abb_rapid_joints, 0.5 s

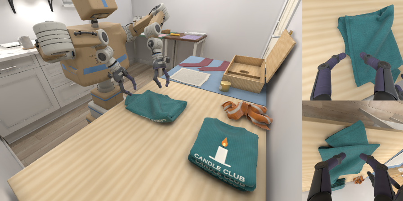R joints 114 20 -96 134 -71 -13 107, 360 -81 67, 37 29 -88, -17 96 24, 35, tips 0 -26 146, 0 26 147. L joints 124 11 -117 104 -48 -4 -98, 486 51 79, 44 -27 -86, -24 -95 18, 35, tips 0 26 146, 0 -25 147. Torso joints 371. Base. Camera 841 -574 468, -48 67 -57, 82 57 -1
T_ROB_R: MoveAbsJ [114.4,20.3,-96.2,134.1,-70.8,-13.1,107.2], vmax, fine, tool0;
T_ROB_R: g_MoveTo 35.0;
T_ROB_R: Set_thumb [0.0,-26.0,145.9];
T_ROB_R: Set_index [0.0,25.5,146.6];
T_ROB_L: MoveAbsJ [123.8,11.1,-117.1,103.5,-47.9,-3.6,-98.0], vmax, fine, tool0;
T_ROB_L: g_MoveTo 34.9;
T_ROB_L: Set_thumb [0.0,26.3,145.7];
T_ROB_L: Set_index [0.0,-25.2,146.9];
Set_torso [370.7];
Set_base [0.0,0.0,0.0];

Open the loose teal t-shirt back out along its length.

T_ROB_R: MoveAbsJ [118.9,7.0,-98.6,125.8,-70.5,-11.1,108.5], vmax, fine, tool0;
T_ROB_R: g_MoveTo 33.6;
T_ROB_R: Set_thumb [0.0,-25.3,145.9];
T_ROB_R: Set_index [0.0,24.5,146.5];
T_ROB_L: MoveAbsJ [121.4,5.4,-120.4,87.8,-45.3,-0.5,-108.8], vmax, fine, tool0;
T_ROB_L: g_MoveTo 32.8;
T_ROB_L: Set_thumb [0.0,25.3,146.7];
T_ROB_L: Set_index [0.0,-24.3,146.9];
